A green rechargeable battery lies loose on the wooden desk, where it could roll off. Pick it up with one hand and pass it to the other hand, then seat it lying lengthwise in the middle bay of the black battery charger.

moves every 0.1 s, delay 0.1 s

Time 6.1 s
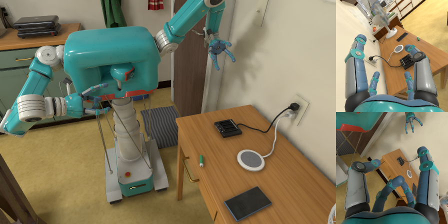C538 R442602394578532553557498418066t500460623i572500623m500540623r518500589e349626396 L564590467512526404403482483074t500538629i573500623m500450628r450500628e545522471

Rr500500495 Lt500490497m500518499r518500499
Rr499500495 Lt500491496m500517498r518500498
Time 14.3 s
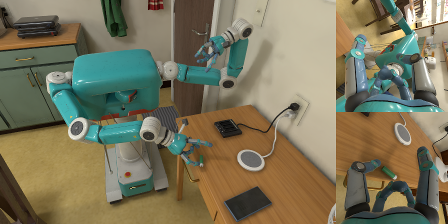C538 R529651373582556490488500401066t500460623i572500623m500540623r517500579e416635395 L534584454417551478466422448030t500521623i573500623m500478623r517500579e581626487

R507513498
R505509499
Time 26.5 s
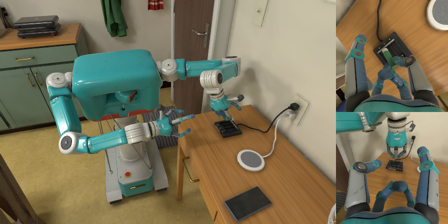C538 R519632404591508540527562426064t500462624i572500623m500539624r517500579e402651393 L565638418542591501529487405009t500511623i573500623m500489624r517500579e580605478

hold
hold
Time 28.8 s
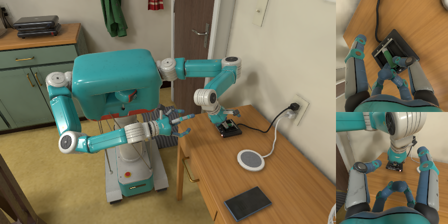C538 R519632404591508540527561426064t500462624i572500623m500539624r517500579e402650393 L566649418555582516526501403009t500511623i573500623m500489624r517500579e578603470

Lt500496501m500504498
L500501501500500500500t500496500m500507497
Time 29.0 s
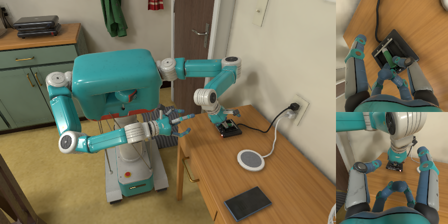C538 R518632404591508540527561426064t500462624i572500623m500539624r517500579e402650393 L566648417555582515525501403010t500510624i573500623m500487625r517500579e578603469

Lt500496498m500510495
Lt500497496m500513493
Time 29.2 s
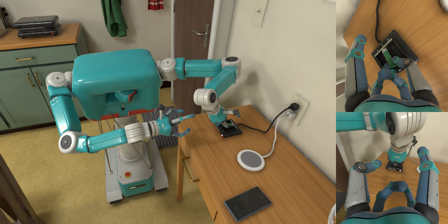C538 R518632404591508540527561426064t500462624i572500623m500539624r517500579e402650393 L566648417555582515525501403010t500510625i573500623m500487625r517500579e578603469

Lt500508498m500505496
Lt500509497m500501497
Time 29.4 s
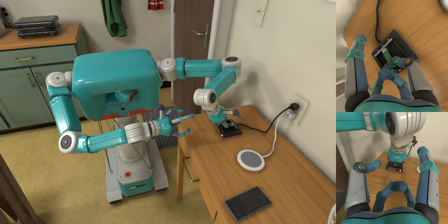C538 R519632404591508540527561426064t500462624i572500623m500539624r517500579e402650393 L566649418555582515526501403010t500512623i573500623m500488623r517500579e578603469

Lt500509497m500496499
Lt500511500m500490502
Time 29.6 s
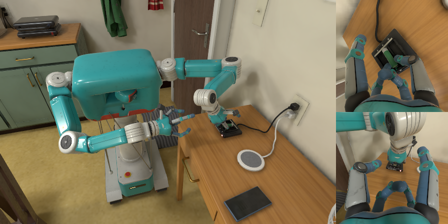C538 R519632404591508540527561426064t500462624i572500623m500539624r517500579e402650393 L566649418555582516525501403015t500517622i573500623m500489622r517500579e578603470

Lt500505503m500485505
Lt500501504
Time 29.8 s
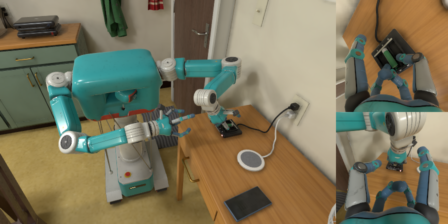C538 R519632404591508540527561426064t500462624i572500623m500539624r517500579e402650393 L566649418555582516525501403030t500524622i573500623m500481624r517500579e578603470

Lt500496502m500497502
L500498501t500496500m500504499
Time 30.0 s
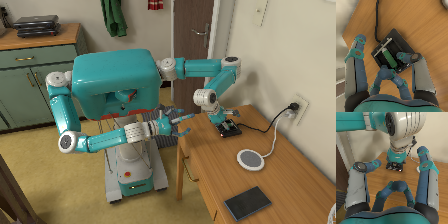C538 R519632404591508540527561426064t500462624i572500623m500539624r517500579e402650393 L566649418555582516525501403034t500522624i573500623m500475626r517500579e578603470

Lt500496499m500506498
hold
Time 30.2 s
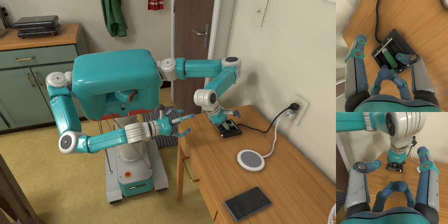C538 R519632404591508540527561426064t500462624i572500623m500539624r517500579e402650393 L566649418555582516525501403027t500520624i573500623m500479625r517500579e578603470

Lm500502498
Lm500501499
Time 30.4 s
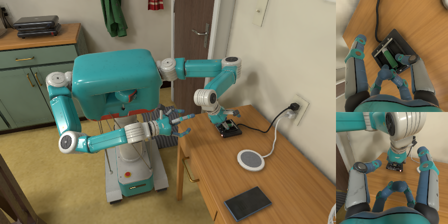C538 R519632404591508540527561426064t500462624i572500623m500539624r517500579e402650393 L566649418555582516525501403024t500519624i573500623m500481624r517500579e578603470

hold
L500498501
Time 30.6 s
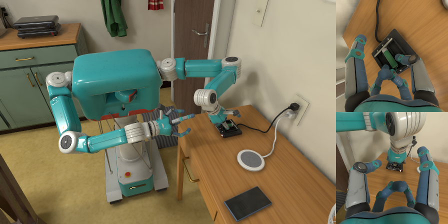C538 R519632404591508540527561426064t500462624i572500623m500539624r517500579e402650393 L566649418555582516525501403024t500519624i573500623m500482623r517500579e578603470

L501493500
L502488500
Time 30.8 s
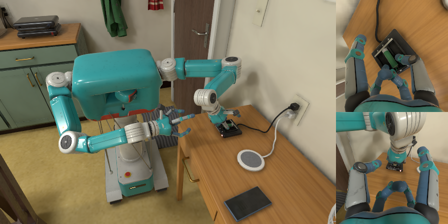C538 R519632404591508540527561426064t500462624i572500623m500539624r517500579e402650393 L566649418555582516525501403024t500519624i573500623m500482623r517500579e578603470

L503488497
L506491493
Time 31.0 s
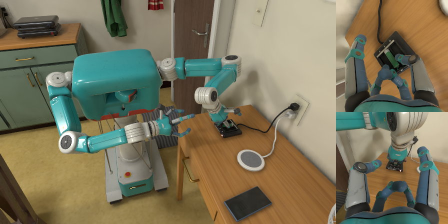C538 R519632404591508540527561426064t500462624i572500623m500539624r517500579e402650393 L567646417555582516526501403024t500519624i573500623m500482623r517500579e577601470

L506495491e498496496
L505500492e498496496
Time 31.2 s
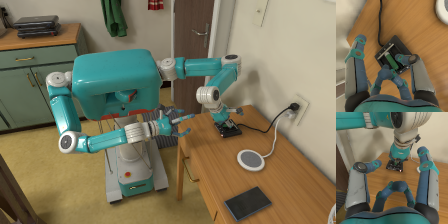C538 R519632404591508540527561426064t500462624i572500623m500539624r517500579e402650393 L569645415555582516526501403024t500519624i573500623m500482623r517500579e577600469

L503503495e498495497
L501505499e499497499
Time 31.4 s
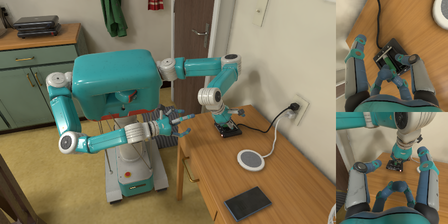C538 R519632404591508540527561426064t500462624i572500623m500539624r517500579e402650393 L570646413555582516525502403024t500519624i573500623m500482623r517500579e576599468

L500506501e500498501
L499505501e500500500
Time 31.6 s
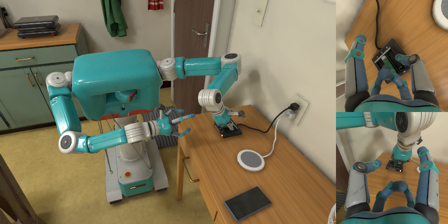C538 R519632404591508540527561426064t500462624i572500623m500539624r517500579e402650393 L570647413555582516525501403024t500519624i573500623m500482623r517500579e576599468

L499502500e500499500
Lm500498501e499495500
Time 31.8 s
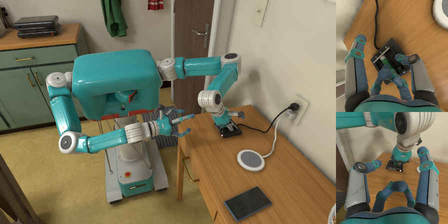C538 R519632404591508540527561426064t500462624i572500623m500539624r517500579e402650393 L569648413555582515525501403022t500519624i573500623m500484622r517500579e576598468

L499495501m500496502
L498489501m500493503
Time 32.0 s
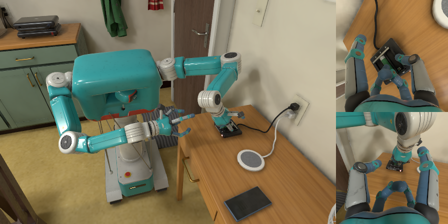C538 R519632404591508540527561426064t500462624i572500623m500539624r517500579e402651393 L569647413555582516525502403023t500519624i573500623m500482623r517500579e576597468

L495484504m500496502e498488503
L493482507m500500499e497483505
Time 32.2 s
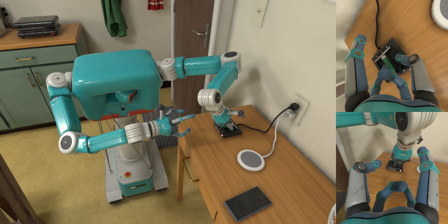C538 R519632404591508540527561426064t500462624i572500623m500539624r517500579e402650393 L568644414555582516525501403026t500519624i573500623m500479625r517500579e575595468

L494485506m500503499e497487503
L497491503e498493501
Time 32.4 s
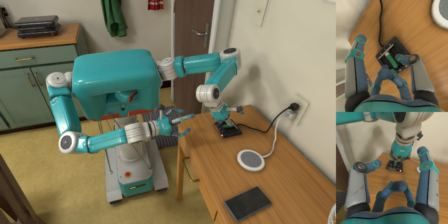C538 R519632404591508540527561426064t500462624i572500623m500539624r517500579e402650393 L567641415555582515525501403025t500519624i573500623m500480624r517500579e575591469

Lm500502499
L499498501
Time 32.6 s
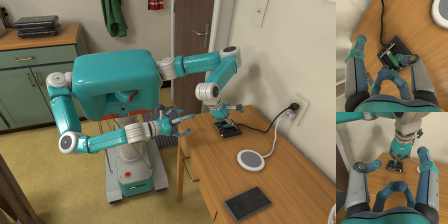C538 R519632404591508540527561426064t500462624i572500623m500539624r517500579e402650393 L567640415555582516525501403024t500519624i573500623m500481624r517500579e575591469

hold
hold
L496489499t500511500i476500504m500487500r491500519e497493498
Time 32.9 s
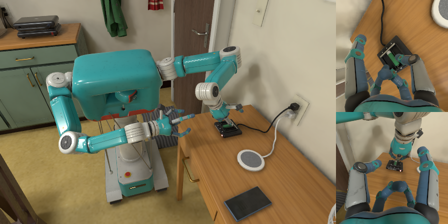C538 R519632404591508540527561426064t500462624i572500623m500539624r517500579e402650393 L567640415555582516526501403023t500519624i573500623m500482623r517500579e574591469

L492479498t500521499i467500500m500478500r454500542e494485497
L488471497t500527499i480500498m500472500r439500540e492481496
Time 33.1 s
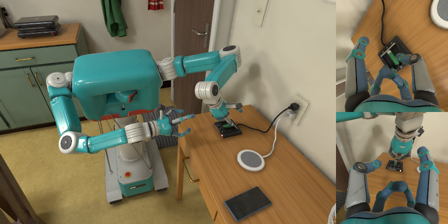C538 R519632404591508540527561426064t500462624i572500623m500539624r517500579e402650393 L565636415555582516526501403043t500529624i554500626m500472623r508500599e573587468

L486468497t500528500i503500497m500471500r444500524e489478495
L486467496t500527500i519500499m500471500r450500506e488476496
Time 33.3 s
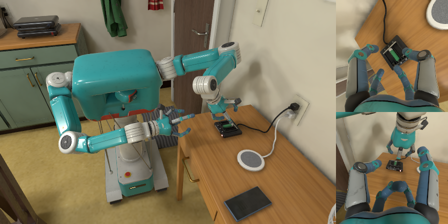C538 R519632404591508540527561426064t500462624i572500623m500539624r517500579e402650393 L563631414555582516526501403069t500542623i546500624m500460623r475500621e572585468

L487468497t500524500i525500500m500473500r464500501e487476497
L489473498i518500499m500481499r474500499e488479498
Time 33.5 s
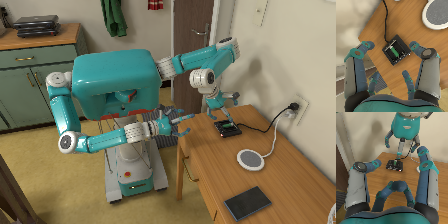C538 R519632404591508540527561426064t500462624i572500623m500539624r517500579e402650393 L559622413555582516526501403114t500564624i564500624m500437624r441500625e568577467

L492479498e491485499
L496488499t500504500e495492499
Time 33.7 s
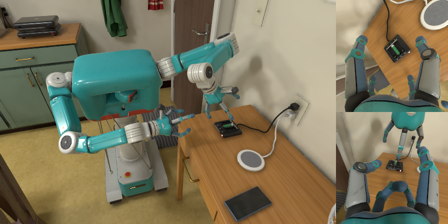C538 R519632404591508540527561426064t500462624i572500623m500539624r517500579e402651393 L557618413555582516526501403126t500570623i572500623m500428623r429500624e566574466

Le498497500
hold
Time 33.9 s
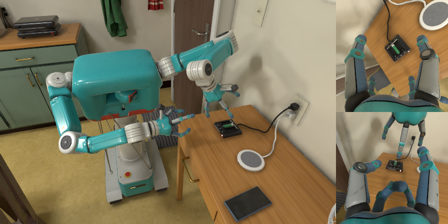C538 R519632404591508540527561426064t500462624i572500623m500539624r517500579e402651393 L557617413555582516526501403126t500573623i572500623m500427623r428500623e565573466

hold
hold
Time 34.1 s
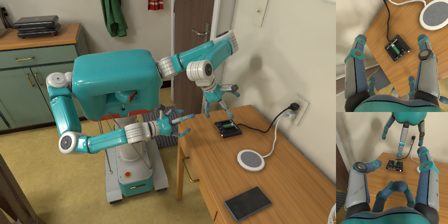C538 R519632404591508540527561426064t500462624i572500623m500539624r517500579e402651393 L557617413555582516526501403126t500573624i573500623m500427623r428500623e565573466

hold
hold
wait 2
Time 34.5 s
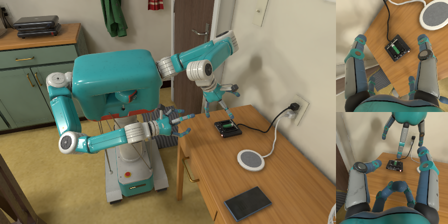C538 R519632404591508540527561426064t500462624i572500623m500539624r517500579e402651393 L557617413555582516526501403126t500573624i573500623m500427623r428500623e565573466

hold
hold
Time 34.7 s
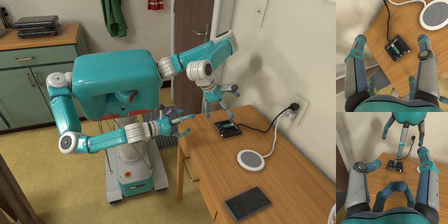C538 R519632404591508540527561426064t500462624i572500623m500539624r517500579e402651393 L557617413555582516526501403126t500573624i573500623m500427623r428500623e565573466

hold
hold
hold
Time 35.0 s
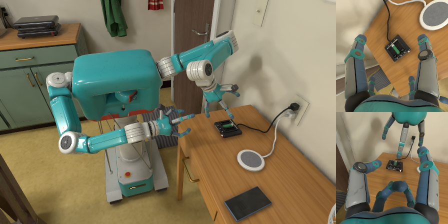C538 R519632404591508540527561426064t500462624i572500623m500539624r517500579e402651393 L557617413555582516526501403126t500573624i573500623m500427623r428500623e565573466

hold
hold
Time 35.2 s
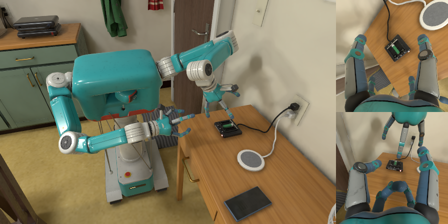C538 R519632404591508540527561426064t500462624i572500623m500539624r517500579e402651393 L557617413555582516526501403126t500573624i573500623m500427623r428500623e565573466

done
